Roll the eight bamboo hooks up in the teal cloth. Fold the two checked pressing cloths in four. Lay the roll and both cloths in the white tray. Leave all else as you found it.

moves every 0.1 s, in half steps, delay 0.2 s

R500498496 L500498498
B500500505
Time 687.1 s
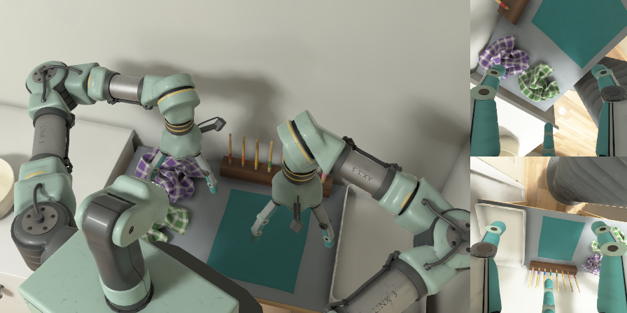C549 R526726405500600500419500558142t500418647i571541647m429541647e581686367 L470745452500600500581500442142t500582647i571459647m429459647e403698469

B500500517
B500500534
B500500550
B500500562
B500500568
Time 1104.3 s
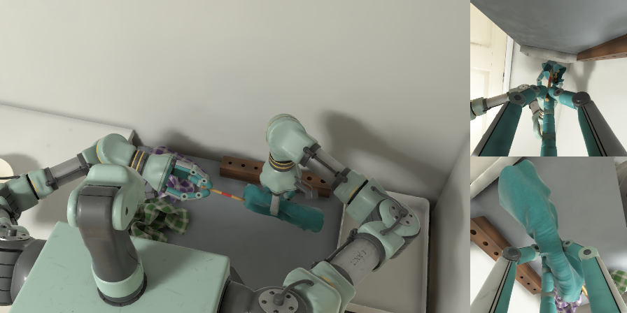C549 R525772449499600499403499474010t500489645i515510646m491502644e572725399 L481763454594527477501562579002t500508647i509495648m492496647e367747427

R510500494 L492496500
R510500494 L492496500
R508500496 L492494500
R508500496 L492494500
R510500496 L492494500
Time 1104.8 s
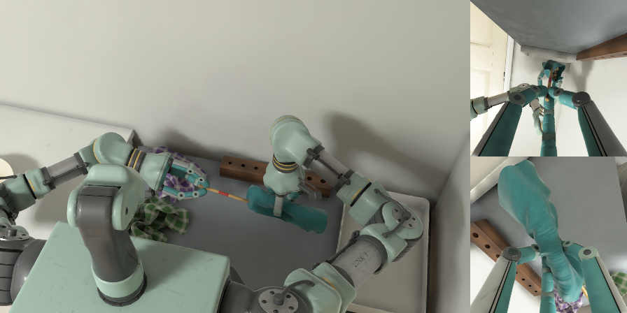C549 R527772449499600499403499474010t500489645i515510646m491502644e573726397 L479763455594527477501562579002t500508647i509495648m492496647e366747427

R510500494 L492494498
R510500494 L492494498
R508500494 L490494498
R510500496 L490494500
R510500496 L490494500
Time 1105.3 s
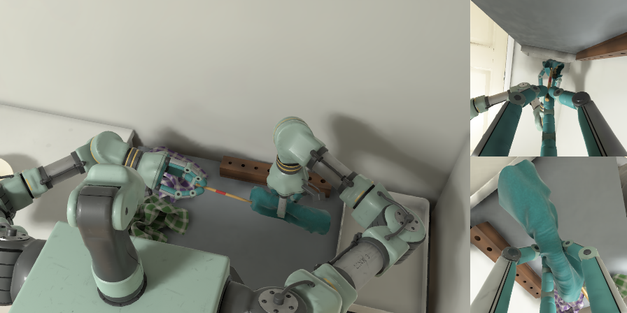C549 R529773448499600499403499474010t500489645i515510646m491502644e575726396 L477762455594527477501562579002t500508647i509495648m492496647e365746427

R510500496 L492494500
R510500494 L492494500
R508500494 L492496500
R506500496 L494496500
hold
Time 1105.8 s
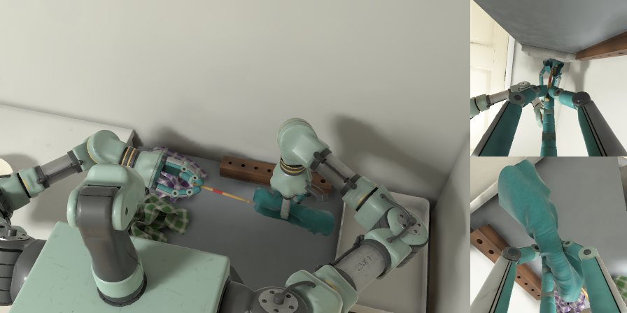C549 R531774448499600499403499474010t500489645i515510646m491502644e576726394 L476761455593527477501562579002t500508647i509495648m492496647e364746427

hold
hold
R500496498500494500500 L500504500500500498500
R500496498500488500500 L500510502498500496500
R500496498500484500500 L500516504498500492500
R498498498500484500500 L500516506498500492500
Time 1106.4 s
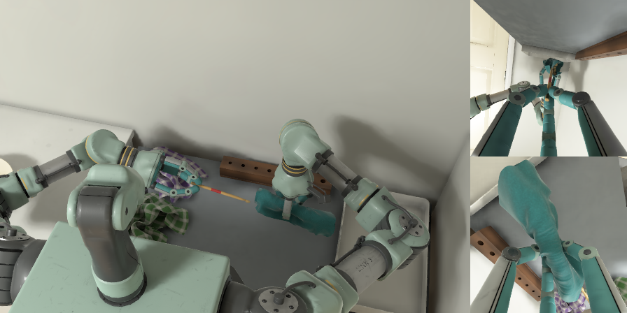C549 R531774448499600499404499472010t500489645i515510646m491502644e576727394 L475762456594526477502562579002t500508647i509495648m492496647e364746426

R498498498500484500500 L502516506498500492500
R498498498500482500500 L502514504498500492500
R500496498500482500500 L502512504498502492500
R500496496500482500500 L500512504498502492500
L500510502498502490500
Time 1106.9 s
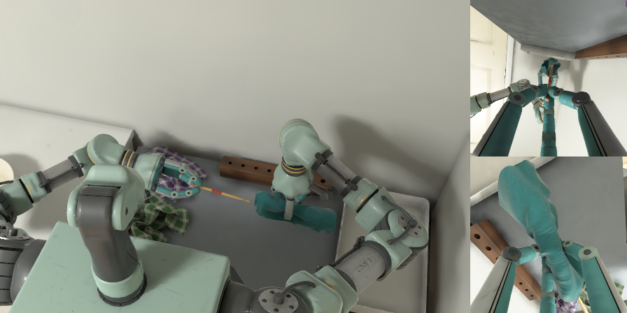C549 R531774448499600499408499460010t500489645i515510646m491502644e575727394 L475766457595521477506563578002t500508647i509495648m492496647e366750425

L500508500498500492500
L502506500498500494500
L504504500
L508502498
L510502496
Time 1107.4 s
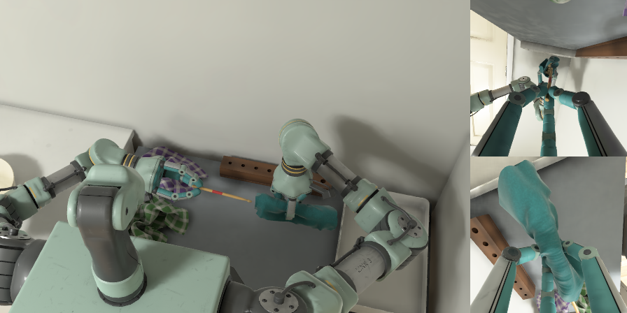C549 R531774447499600499410499456010t500489645i515510646m491502644e575727394 L475767458596516476509563577002t500508647i509495648m492496647e368753423

L514502495
L518502495
L520500493
L522500493
L522500493
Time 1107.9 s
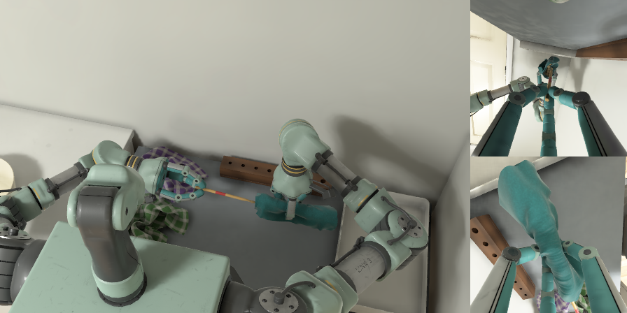C549 R531774447499600499410499456010t500489645i515510646m491502644e575727394 L478769458596515476509563577002t500508647i509495648m492496647e370754424

L524498493
L518498493
hold
hold
hold
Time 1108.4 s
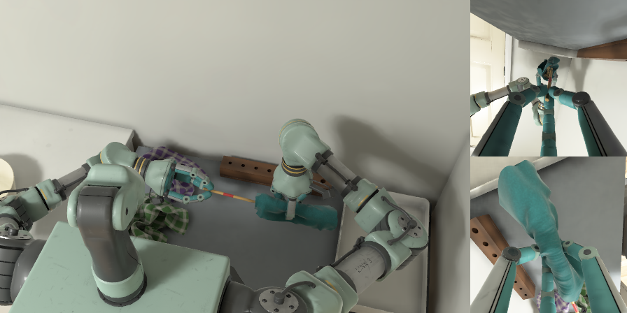C549 R531774447499600499410499456010t500489645i515510646m491502644e575727394 L482769457596515476509563577002t500508647i509495648m492496647e373755425

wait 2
L500498498
L506498498
L510500496
L514500495
L514500495
L514500495
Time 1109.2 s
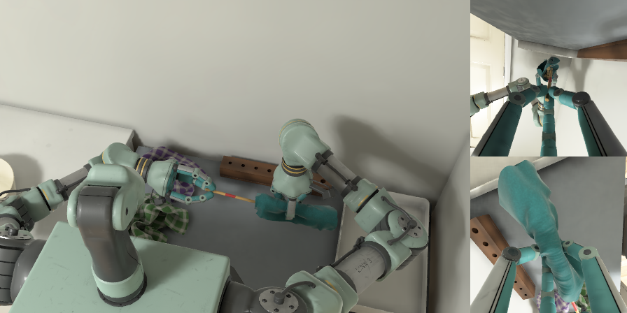C549 R531774447499600499410499456010t500489645i515510646m491502644e575727394 L484769457596515476509563577002t500508647i509495648m492496647e374755425

L514500495
L514500495
L514500497
L514502497
L514502497
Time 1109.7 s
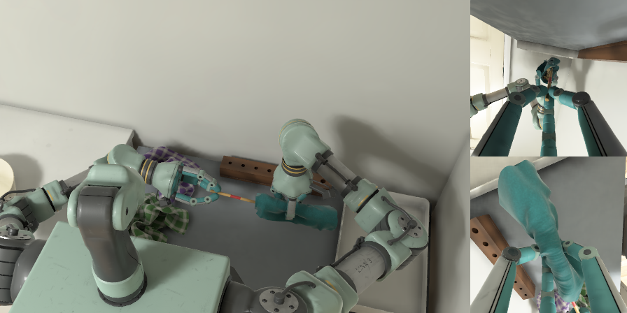C549 R531774447499600499410499456010t500489645i515510646m491502644e575727394 L487770456596515476509563577002t500508647i509495648m492496647e376756425

L514502495
L514500495
L512500495
L512500495
L512500495
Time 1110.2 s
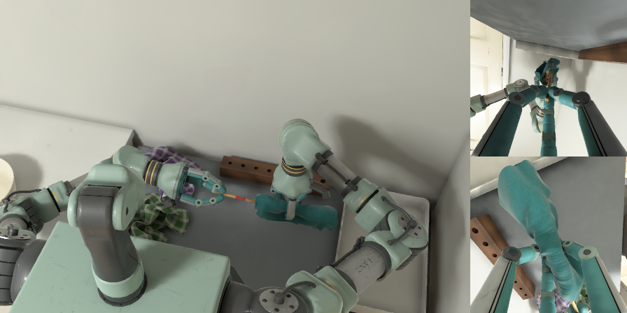C549 R531774447499600499410499456010t500489645i515510646m491502644e575727394 L490771456596515476509563577002t500508647i509495648m492496647e379757426

L514500495
L514500497
L514500497
L514500497
L514500495
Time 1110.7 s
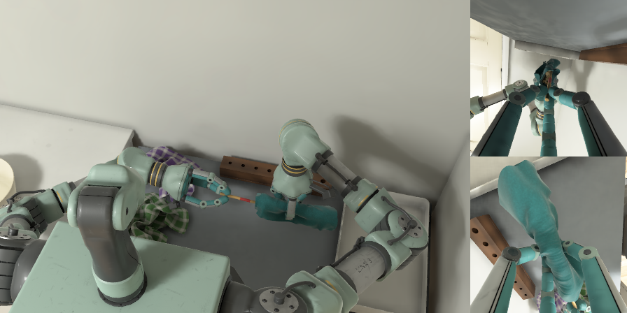C549 R531774447499600499410499456010t500489645i515510646m491502644e575727394 L493771455596515476509563577002t500508647i509495648m492496647e381757426

L514502495
L514502495
L512500495
hold
hold
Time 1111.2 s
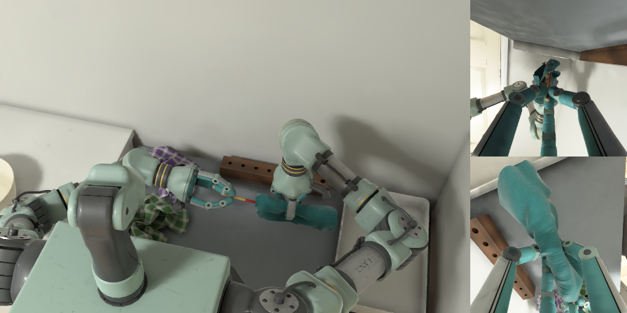C549 R531774447499600499410499456010t500489645i515510646m491502644e575727394 L496772455596515476509563577002t500508647i509495648m492496647e383758426

hold
hold
hold
L500498498
L506500496
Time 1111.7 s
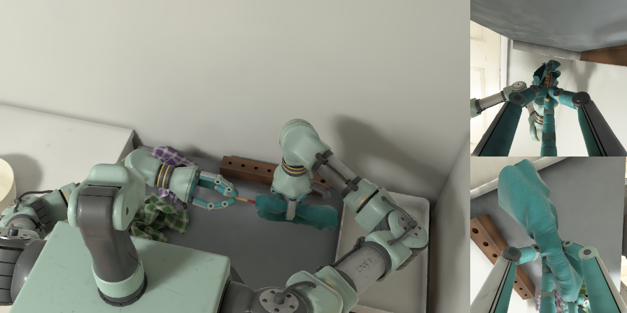C549 R531774447499600499410499456010t500489645i515510646m491502644e575727394 L496772454596515476509563577002t500508647i509495648m492496647e384758426

L510500496
L514500495
L514500495
L514500495
L514500495
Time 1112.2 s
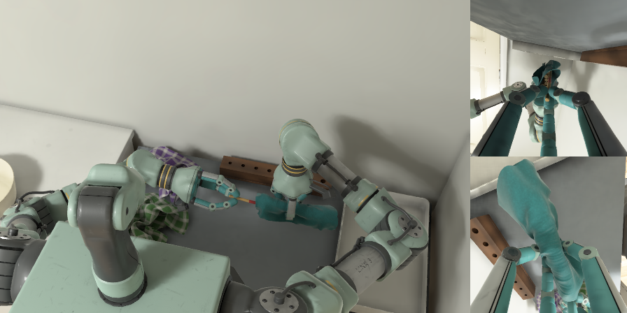C549 R531774447499600499410499456010t500489645i515510646m491502644e575727394 L498773454596515476509563577002t500508647i509495648m492496647e385758426

L514500495
L514500495
L512500495
L512500495
L512500495
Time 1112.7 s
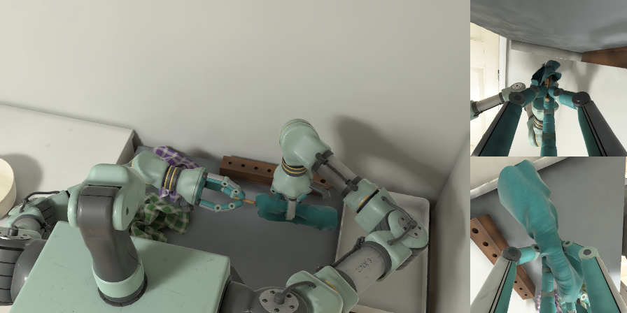C549 R531774447499600499410499456010t500489645i515510646m491502644e575727394 L501773453596515476509563577002t500508647i509495648m492496647e388759427

L514502495
L514502495
L514502495
L514500497
L514500495
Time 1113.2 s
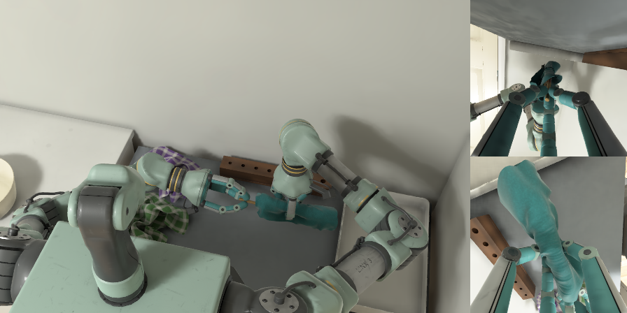C549 R531774447499600499410499456010t500489645i515510646m491502644e575727394 L504774453596515476509563577002t500508647i509495648m492496647e390759427

L514500495
L510500494
L506498496
hold
hold
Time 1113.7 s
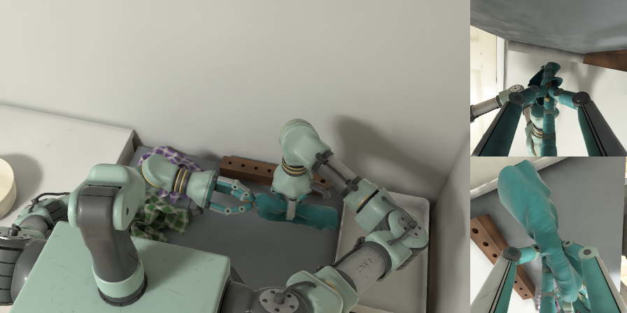C549 R531774447499600499410499456010t500489645i515510646m491502644e575727394 L507775452596515476509563577002t500508647i509495648m492496647e392760427

hold
hold
Lt500496498i494504497m506503497
Lt500499500i499500500m501500500
Lt500501500i501499500m499499500
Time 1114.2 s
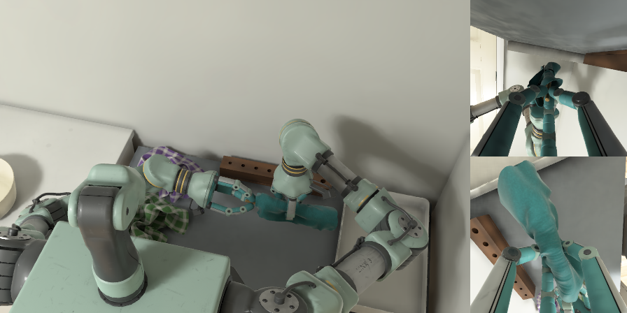C549 R531774447499600499410499456010t500489645i515510646m491502644e575727394 L507775452596515476509563577003t500509647i509495648m492496648e392760427

Lt500502500i502499500m498499500
Lt500504499i503498499m497498499
Lt500507499i506497499m494497499
Lt500505499i504498499m496497499
Lt500503500
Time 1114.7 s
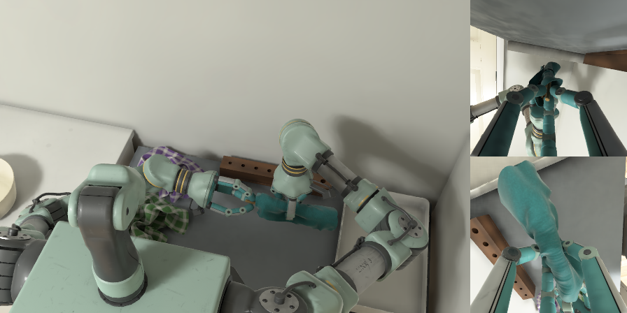C549 R531774447499600499410499456010t500489645i515510646m491502644e575727394 L507775452596515476509563577011t500514647i512493647m488494647e392760427

hold
hold
Li499500500
hold
hold
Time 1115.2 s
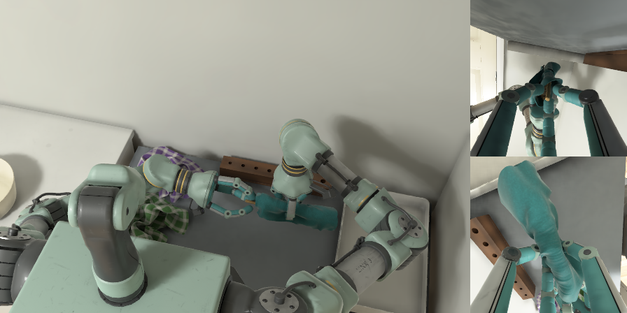C549 R531774447499600499410499456010t500489645i515510646m491502644e575727394 L507775452596515476509563577017t500517647i514491647m486492647e392760427

L494496498
L488494499
L478494501
L470492503
L462490504
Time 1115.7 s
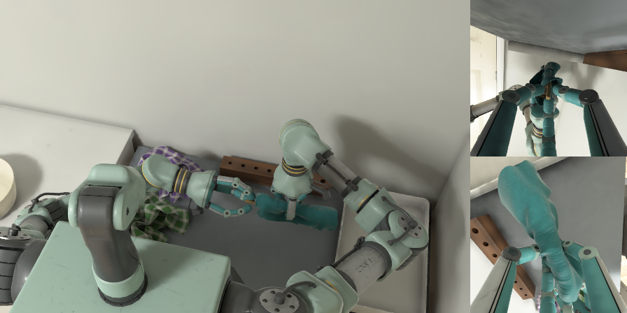C549 R531774447499600499410499456010t500489645i515510646m491502644e575727394 L506774453596515476509563577017t500517647i514492647m486492647e391760427

L464490504
L474492503
hold
hold
hold
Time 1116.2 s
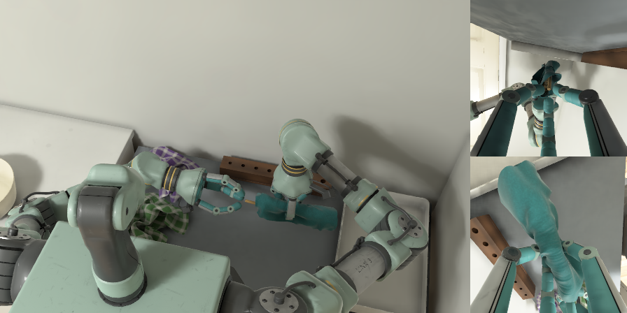C549 R531774447499600499410499456010t500489645i515510646m491502644e575727394 L500773454596515476509563577017t500517647i514492647m486492647e386759426

hold
hold
hold
hold
hold
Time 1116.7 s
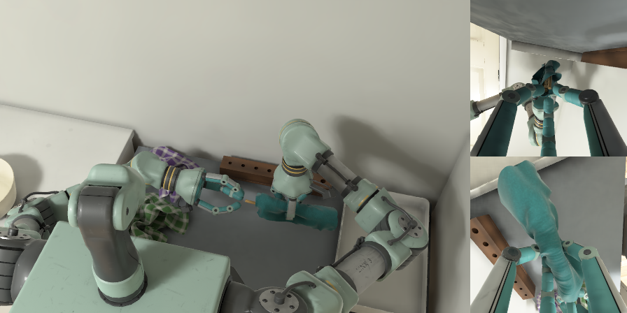C549 R531774447499600499410499456010t500489645i515510646m491502644e575727394 L500773454596515476509563577017t500517647i514492647m486492647e386759426

hold
hold
hold
hold
hold
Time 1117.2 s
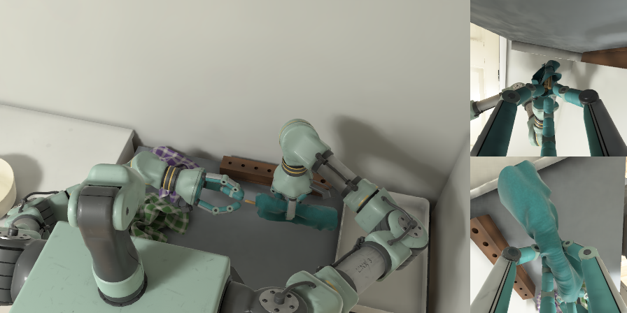C549 R531774447499600499410499456010t500489645i515510646m491502644e575727394 L500773454596515476509563577017t500517647i514492647m486492647e386759426

hold
hold
hold
hold
hold
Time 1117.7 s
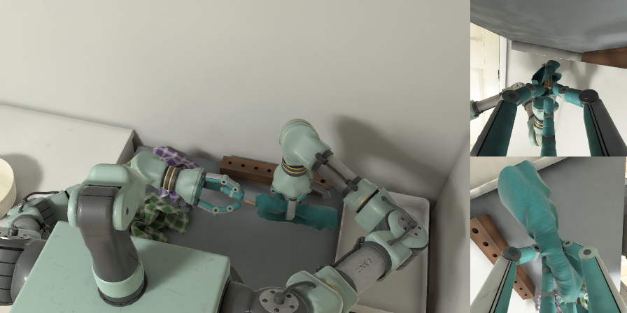C549 R531774447499600499410499456010t500489645i515510646m491502644e575727394 L500773454596515476509563577017t500517647i514492647m486492647e386759426

hold
hold
hold
hold
hold
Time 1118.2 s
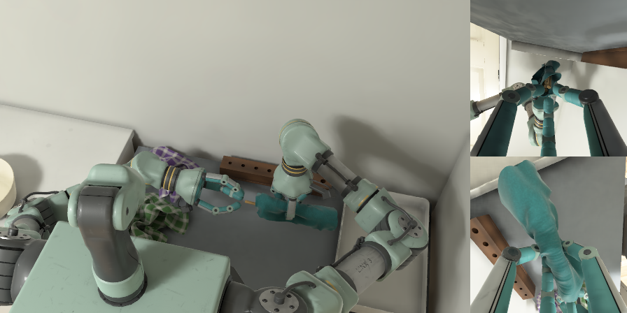C549 R531774447499600499410499456010t500489645i515510646m491502644e575727394 L500773454596515476509563577017t500517647i514492647m486492647e386759426

hold
hold
Lt500496500i497502500m503502500
L500498498t500497498i497503498m503502498
L500500498t500497500i498502500m502501500
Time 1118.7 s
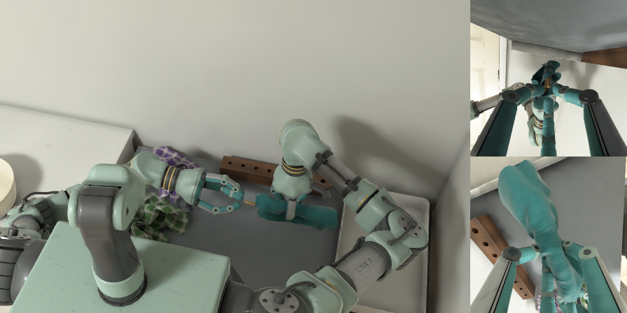C549 R531774447499600499410499456010t500489645i515510646m491502644e575727394 L500773454596515476509563577014t500515647i513492647m487493647e386759426

Lt500495500i496502500m504502500
L500500498t500497501m503501501
Lt500495500i496502500m504502500
Lt500495500i496503500m504502500
L498498498t500495500i496503500m504503500
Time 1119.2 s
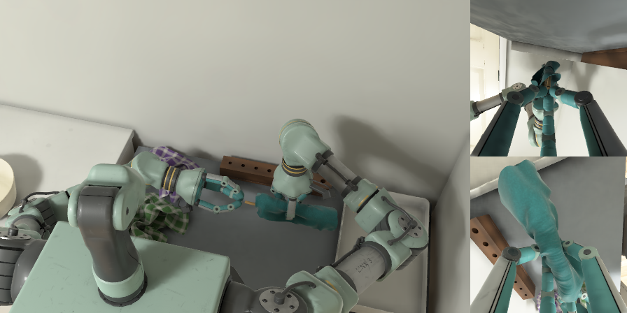C549 R531774447499600499410499456010t500489645i515510646m491502644e575727394 L500774454596515476509563577004t500510647i508495647m491494647e387759426

Lt500496500i496503500m504503500
Lt500497498i496502498m503502498
Lt500494497i493504496m506504496
hold
hold
L500498498
